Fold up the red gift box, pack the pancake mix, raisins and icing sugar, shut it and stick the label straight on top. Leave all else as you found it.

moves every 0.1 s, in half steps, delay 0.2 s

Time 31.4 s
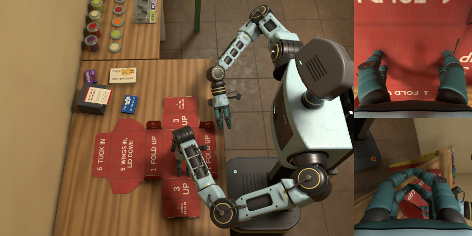C562 R546814410518553417475421444000t518494631i519507631m481507630r481493630e587761508 L502826379500600501501501400112t519567631i519433630m481433631r481567631e537768310

R445472502498500500500i500495498 Li500503502
R433462502
R433458500 Lr500495502
R431460501t500503499
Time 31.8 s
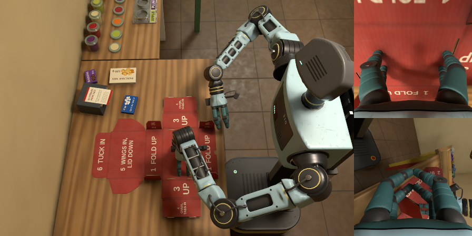C562 R541811411518553417475421444000t518494631i519507631m481506630r481493630e584762506 L502826379500600501501501400112t519566631i519433631m481433631r481567631e537768310

R427466499 Li500504501m500503501
R420476499501500504500i500496498 Lr500495502
R418488499501500506500t500502498 Lt500496502
R418500499500500508500m500496498r500501499 Lr500494502
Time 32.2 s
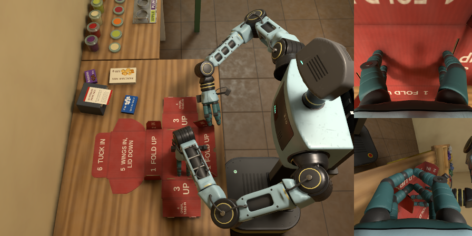C562 R531804411518553417475421444000t518494631i519507631m481507631r481495630e578766504 L502826379499600501501501400112t518566631i519433631m481433631r481567631e537768310

R420512499500500510500
R424524498500500512500i500496498
R426520497501500514500 Li500504502
R426482497500502512500r500498501
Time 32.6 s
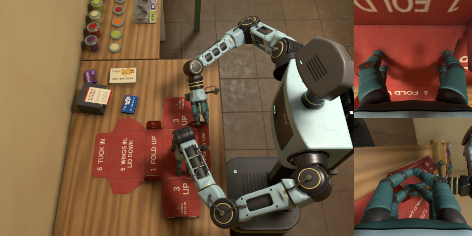C562 R519803410516554417479420444000t518494630i519506631m481509631r481498628e571770498 L502826379500600501501501400112t519567631i519433631m481434631r481566631e537768310

R418450497501502514500m500494498 Li500505502r500494502
R393448495502502524500m500495498
R369468494502502534500e426498451
R348488494504500542500e419498438
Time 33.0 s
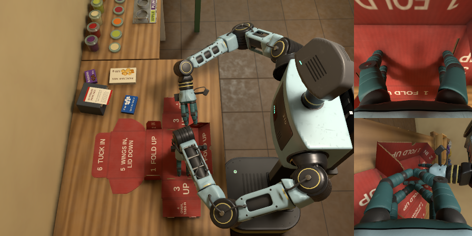C562 R506801410512555417485419444000t518494630i519507631m481508631r481495629e564772494 L502826379500600501501501400112t519567631i519433631m481434631r481566631e537768310

R340500493505502546500e418494430 Lt500495501m500503501
R338502494505502548500 Li500505502r500493502
R340508493505502548500t500502499i500497498
R342514493505502548500 Lm500504502
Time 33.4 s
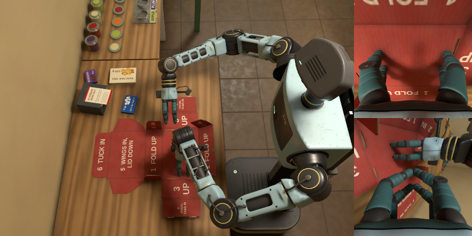C562 R483798409500557418503418443000t518494630i519506631m481508631r481494630e551771483 L502826379500600501501501400112t519566631i519433631m481434631r481567631e537768310

R357534494506502544500 Li500506502
R395576495506504533500
R447602498m500496498 Lt499495502r500493503
R504576499
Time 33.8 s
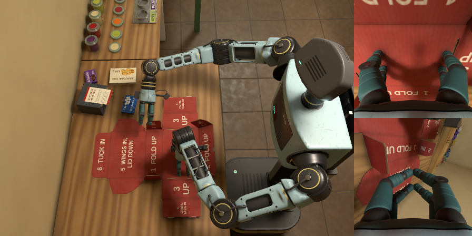C562 R458801408486556419523422442000t518494630i519507630m481508631r481494630e539768467 L502826379500600501501501400112t519566631i519433631m481433631r481566631e537768310

R543528500r500502499
R561484501e553528576 Lt500495503m500505502
R565464500502500502500 Li500507503
R568464495502500500500
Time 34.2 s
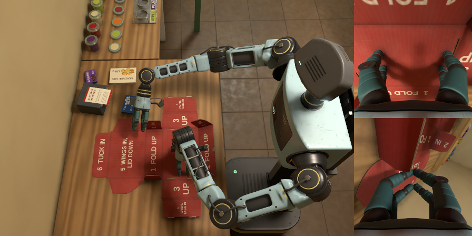C562 R457811408481557420527424440000t518494630i519507630m481507630r481494630e543773469 L502826379500600501501501400112t518566631i519433631m481433631r481566631e537768310

R574472494502500498500
R578480494502500491500
R579490496501500486500 L504522497498500500500
R577502496502500479500t501500500
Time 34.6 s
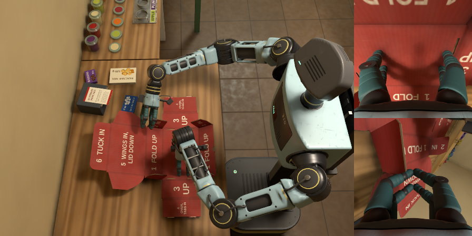C562 R467804407480558421527426439000t517495630i519507630m481507630r481494630e550774480 L502826379500600501501501400112t519566631i519434631m481434631r481566631e537768310

R575512496501500473500
R573520497500500465500 Lr500493503
R571528499499500462500
R569532499499500462500i500496498 Lt500495501m500505502
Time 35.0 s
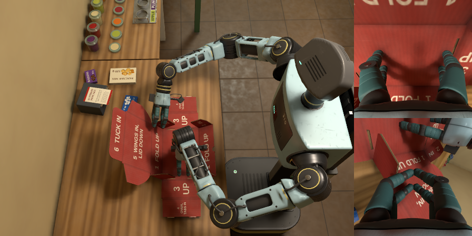C562 R480803407486561422519425437000t518495630i519508630m481507630r481494630e555773485 L502826379500600501501501400112t519566632i519433631m481434631r481566631e537768310

R561536499500500465500
R540540499i500497499m500496499 Li500507503
R518542499t500507497i500488495m500488495r500509496 L502508498500500498500t500497501i500504502m500503501r500496501
R504536499t500516491i500476485m500474485r500519488 L501466496503496495500i500505502m500504501
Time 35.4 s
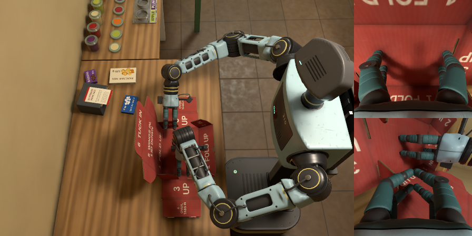C562 R490807407498563422504422437000t518494630i519507630m481508630r481496629e558774487 L502826379499600501501501400112t519566631i519433631m481434631r481566631e537768310

Rt500522486i500468477m500463475r500523483 L501430496510488488500t500496501
Ri500468477m500461474r500518487 L497412493524474475500t500488503i500519504m500519504r500482504
Rt500521487m500460473r500516487 L497420493536462463500t500478504i500534504m500534505r500466504
Ri500468477 L494436491546452453500t500499499i500499498m500501499r500500498
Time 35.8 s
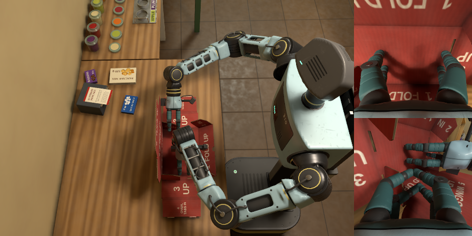C562 R492810407499563423502423437000t518496629i519505629m481513633r481507624e559775487 L503822378501600502503502400111t518563632i519437632m481436632r481563632e537767309

Rt500517490i500473482m500465478r500512491 L496444489550448450500t500505497i500491496m500492496r500509496
Rt500511494i500481489m500474486r500503496 L497448484551446448500t500507496i500487495m500487495r500513495
Rt500505498i500491496m500483493r500495502 L500450480551446448500t500500498i500496497m500496497r500504497
Rt500500501i500498500m500491497r500487505 L507454474553446447500t500497500i500501499m500501499r500499499
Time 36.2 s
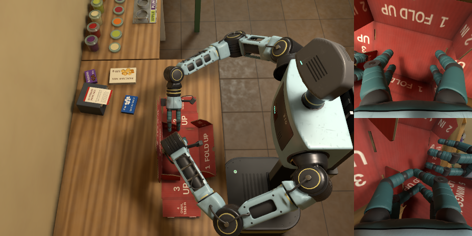C562 R492810407499564423502423436000t518496629i519505629m481514633r481507624e559775487 L503808377521593530533522408094t518556632i519446633m481446633r481554633e540768302

Rt501500500i500498499r500487505 L512460467554446449500t500495500i500503500m500504500r500496500e559530432
Rt500500499i500498499 L517466462554446449500t500495500i500504500m500504500r500495500
Rt500501499m500490497r500486506 L523474457552446450500t500496500i500504500m500504500
L528480454551446448500t500496500i500504500m500504500r500496500
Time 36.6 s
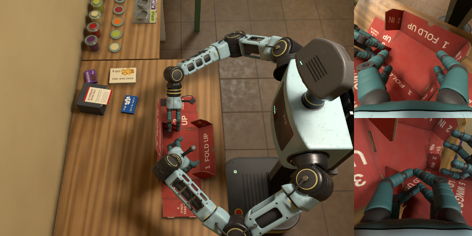C562 R492810407499564423502423436000t518494630i519507630m481515633r481508622e559775487 L504801375530575558561531427092t518553631i519445631m481446631r481554631e546772295

L530486452551446448500t500495500i500509500m500504500r500495500
Rm500490497r500485507 L534492451553446447500i500504500m500504500r500495500
L536500455553446447500t500496500i500510500m500510500r500495500
L542514462553446447500t500495500i500504500m500504500r500495500
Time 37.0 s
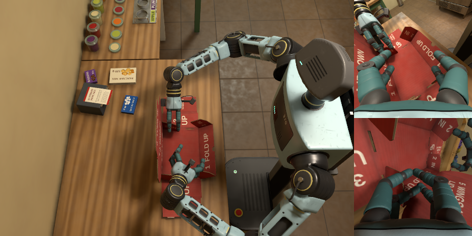C562 R492810407499564423502423436000t518493630i519507630m481516633r481508621e559775487 L508797368525547584587527459081t518548631i519450631m481450631r481549631e560777284

Ri500497499m500491497 L542528472548450452500t500495500i500510500m500510500r500490500
L540542484535464467500t500495500i500504500m500504500r500495500
L536548495521480480500t500495500i500504500m500504500r500495500
L523538502t500499500i500501500m500501500r500499500
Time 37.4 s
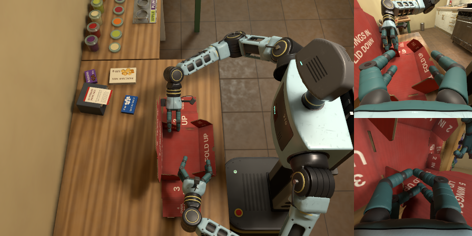C562 R492810407499564423502423436000t518493630i519507630m481516633r481508621e559775487 L515798361504513599600506495065t518541631i519460631m481459631r481541631e583782275

Lt500493500i500512499m500512499r500487499
Rt500502500r500484507 Lt500498500i500502500m500503500r500497500
Lt500488498i500516497m500516497r500484497
Lt500501500i500497500m500498500r500503500
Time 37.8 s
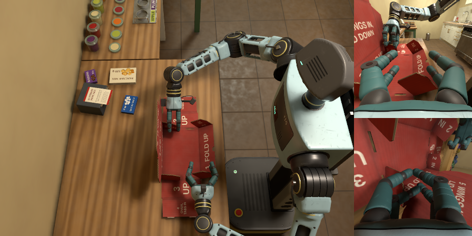C562 R492810407499564423502423436000t518493630i519506630m481516633r481508621e559775487 L519803361499507600600500501054t518536631i519466631m481465631r481534631e587783276

Rt500502499 Lm500496500
hold
Rt500502499
L493502503
